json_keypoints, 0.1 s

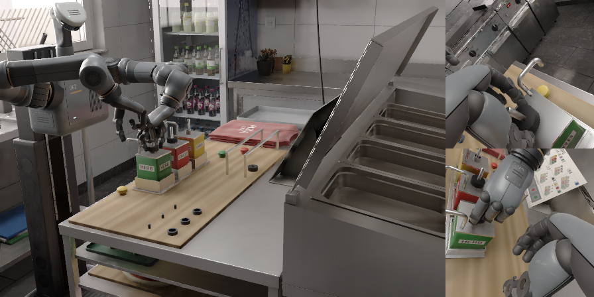R 528 -280 233, -2 -2 -100, 58 81 -3, 36, tips 17 21 124, 26 73 125, 6 73 125, -13 40 66. L 511 -142 158, -1 1 -100, 39 92 0, 18, tips 15 -22 123, 26 -69 125, 6 -44 64, -13 -42 57. Base. Camera 1389 -1451 649, -41 86 -31, 90 43 -2
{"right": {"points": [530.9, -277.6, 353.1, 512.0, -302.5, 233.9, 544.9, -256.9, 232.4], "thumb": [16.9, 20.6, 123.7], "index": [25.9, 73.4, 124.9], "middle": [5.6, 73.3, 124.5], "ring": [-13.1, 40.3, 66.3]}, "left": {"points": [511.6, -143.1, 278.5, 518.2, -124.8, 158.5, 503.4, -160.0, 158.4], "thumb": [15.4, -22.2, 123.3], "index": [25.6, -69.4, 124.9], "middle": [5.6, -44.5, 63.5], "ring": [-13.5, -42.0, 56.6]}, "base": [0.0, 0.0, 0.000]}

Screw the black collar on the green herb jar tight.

{"right": {"points": [530.6, -277.4, 353.3, 511.7, -302.4, 234.1, 544.7, -256.7, 232.6], "thumb": [17.0, 21.2, 123.6], "index": [26.2, 73.2, 124.9], "ring": [-13.4, 39.9, 66.1]}, "left": {"points": [511.9, -142.3, 278.3, 517.9, -124.1, 158.3, 504.3, -159.1, 158.2], "thumb": [15.4, -21.2, 123.3], "index": [25.6, -70.4, 124.9], "middle": [5.6, -44.6, 63.5], "ring": [-13.5, -41.0, 56.6]}}
